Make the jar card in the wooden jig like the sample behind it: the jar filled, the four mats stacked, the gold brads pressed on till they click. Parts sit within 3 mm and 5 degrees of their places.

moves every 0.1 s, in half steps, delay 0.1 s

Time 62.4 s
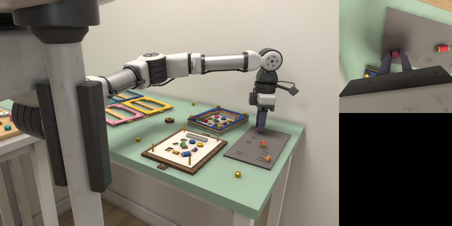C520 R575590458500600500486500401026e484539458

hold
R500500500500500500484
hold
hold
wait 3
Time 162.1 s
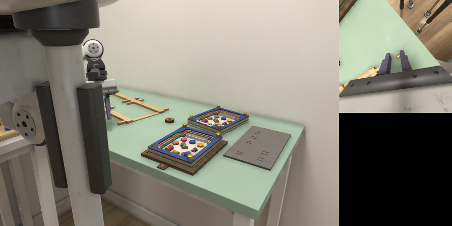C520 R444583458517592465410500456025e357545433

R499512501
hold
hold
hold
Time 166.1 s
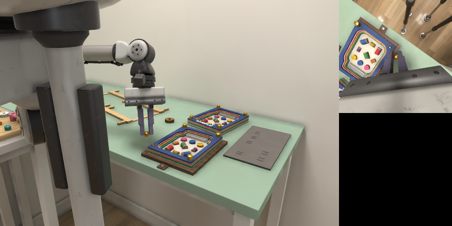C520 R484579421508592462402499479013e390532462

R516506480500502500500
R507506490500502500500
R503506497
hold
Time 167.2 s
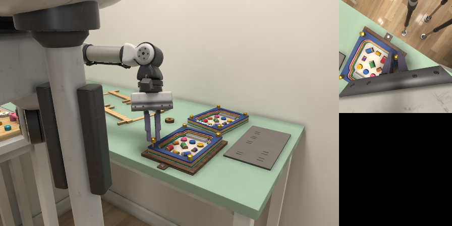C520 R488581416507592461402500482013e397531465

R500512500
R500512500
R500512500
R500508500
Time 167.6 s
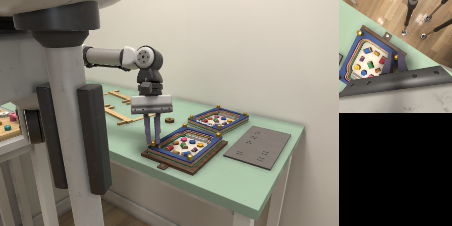C520 R487584416507592461402500482013e396533465

R500504500
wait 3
R500506500500500500510
R500506500500500500508
hold
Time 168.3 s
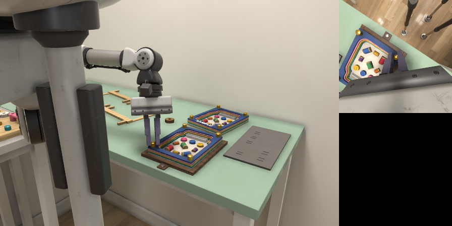C520 R487584416507592461402500482013e396533465

hold
hold
hold
R501492501
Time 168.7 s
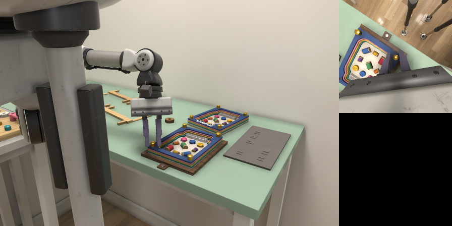C520 R487585416507592461402500482021e396533465

R500480500
R496476499
R490482496
R486492495
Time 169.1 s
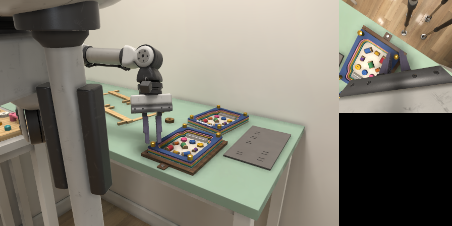C520 R487582416507592461402500482021e396532465

R481500494
R486508495
R493514496
R498520496
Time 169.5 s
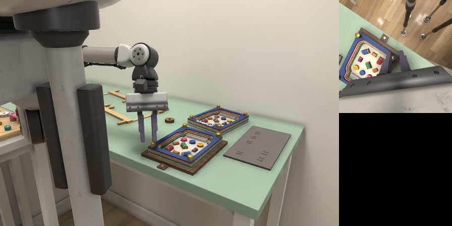C520 R484581415507592461402500482021e393533463

R500526494
R500530494
R500528494500500503500
R498522496
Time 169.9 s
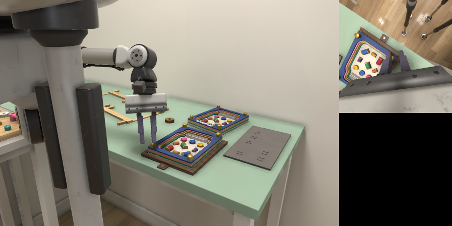C520 R484582415508592462402501482021e392533463

R499510499
R499502499
R499496499
R506494503
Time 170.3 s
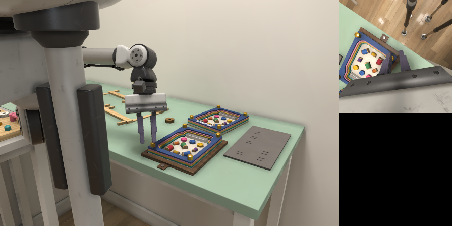C520 R484582415508592462402501481021e392533463

R520496508e523486508
R523504510
R514514505
R504516501
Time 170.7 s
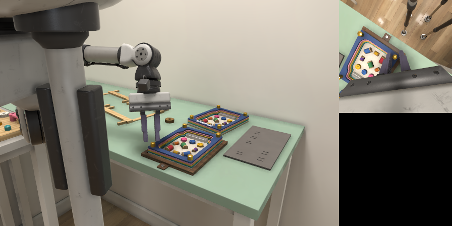C520 R487581416507592462402500482021e396532464

R500514500
R500510500
R500506500
hold
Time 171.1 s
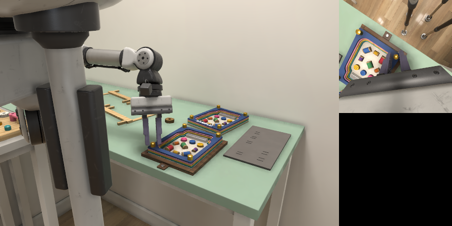C520 R487584416507592462402500482021e396533465

hold
R500500500500500500486
hold
hold
hold
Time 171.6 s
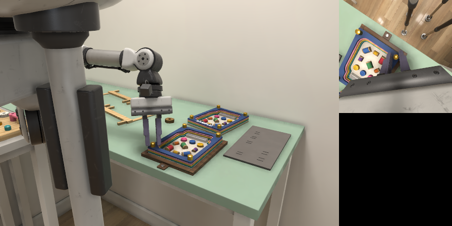C520 R487584416507592462402500482014e396533465

hold
R500496500
R500494500
R500494500
hold
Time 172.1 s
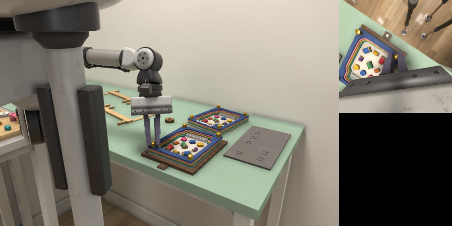C520 R487584416507592462402500482013e396532465

hold
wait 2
R500502500
R500506500
hold
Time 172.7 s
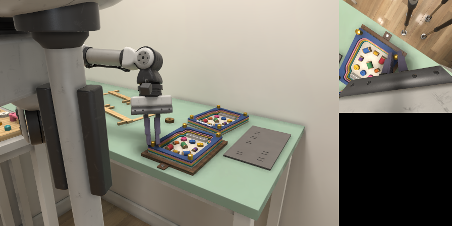C520 R487584416507592462402500482013e396532465

hold
hold
R500500500500500500513
hold
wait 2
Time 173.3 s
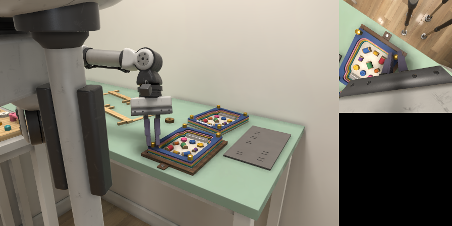C520 R487584416507592462402500482013e396533465

hold
hold
R500492500
R500478500
R500456503500498500500
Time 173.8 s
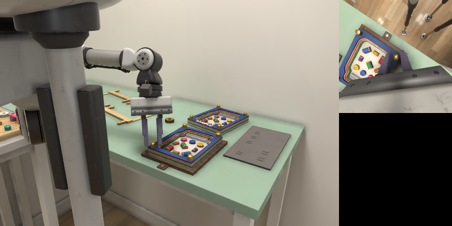C520 R487584416507592462402500482026e396533465

R503434508500494500500
R511424524500476500500
R523428546500450500500
R529446560500436500500e469448466
